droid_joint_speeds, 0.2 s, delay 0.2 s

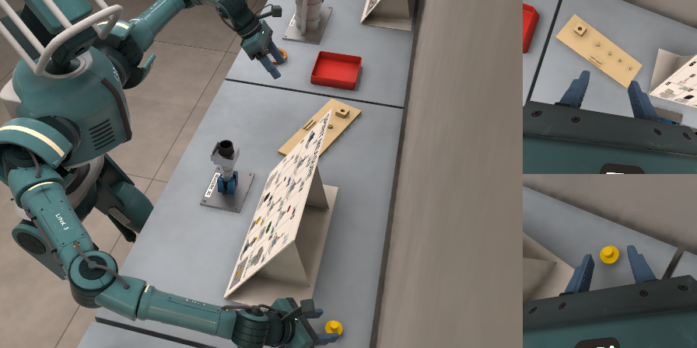R joints 77 42 -86 47 -46 42 -62, 709 -305 60, 61 55 -57, 67 -75 -1, 52. L joints 118 79 -95 124 -100 82 49, 452 338 235, 58 4 -81, 6 -100 0, 60. Torso joints 360. Base. Camera 730 -926 1092, -18 69 -70, 97 25 1

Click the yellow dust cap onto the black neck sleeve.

[0.18, -0.16, -0.50, 0.11, -0.40, -0.42, 0.91, 0.69, 0.00, 0.00, 0.00, 0.00, 0.00, 0.00, 0.00, 0.45, 0.000, 0.000, 0.000, 0.00]
